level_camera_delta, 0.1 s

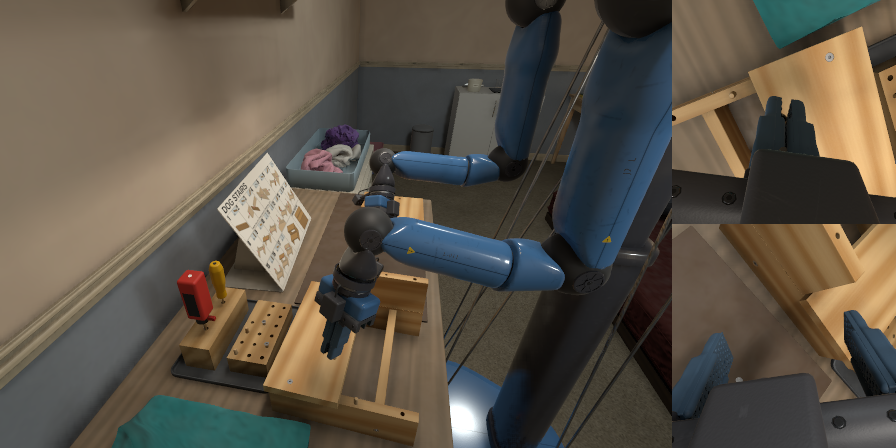R 111 505 722, -7 77 -64, -60 -55 -59, 94. L -7 491 394, -25 95 -19, -70 -4 71, 6. Base. Camera 681, 0 52 85, 100 0 0

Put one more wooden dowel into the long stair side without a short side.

R500500500 L518501492498482500494 B500500500
